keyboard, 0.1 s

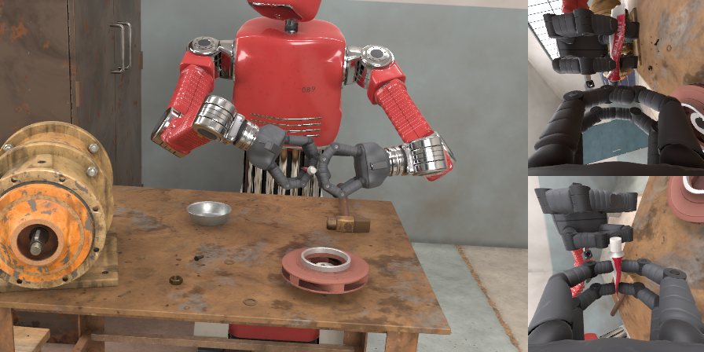R 121 379 1327, 88 46 11, -42 86 -28, 4, tips 18 -9 129, 18 11 130, -18 9 131, -18 -7 131. L 120 362 1261, -97 14 -19, 18 96 -20, 0, tips 17 5 128, 18 11 113, -18 -5 129, -18 5 129. Camera 561, 1 28 96, 100 -5 0

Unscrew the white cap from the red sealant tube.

R> f1 s1 k1 e1 j4 x4 L> i1 q1 l4 thumb 0 1 2 index 0 -4 7 ring 0 1 1
